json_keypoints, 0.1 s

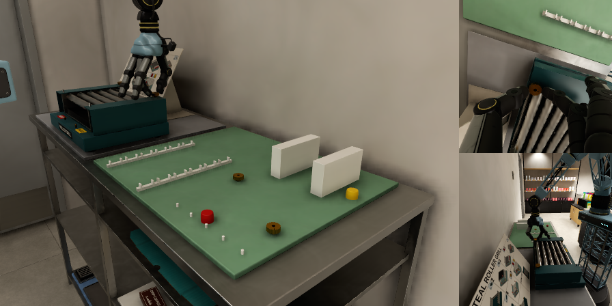R 656 -51 169, 0 0 -100, -99 12 0, 25, tips 0 -25 176, 30 102 174, 0 23 178, -30 104 173. Base. Camera -227 -853 384, 81 47 -36, 50 -86 0
{"arm": {"points": [656.1, -51.4, 288.5, 678.1, -53.7, 168.5, 633.8, -48.3, 168.5], "thumb": [0.0, -25.1, 175.6], "index": [30.3, 101.6, 173.6], "middle": [0.0, 22.7, 178.4], "ring": [-30.3, 103.7, 172.8]}, "base": [0.0, 0.0, 0.000]}

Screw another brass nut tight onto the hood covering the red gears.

{"arm": {"points": [655.7, -53.1, 292.4, 682.7, -44.7, 172.3, 628.1, -60.9, 172.4], "thumb": [0.0, -31.1, 175.6], "index": [30.3, 119.6, 161.6], "middle": [0.0, 28.8, 178.2], "ring": [-30.3, 119.7, 160.8]}}
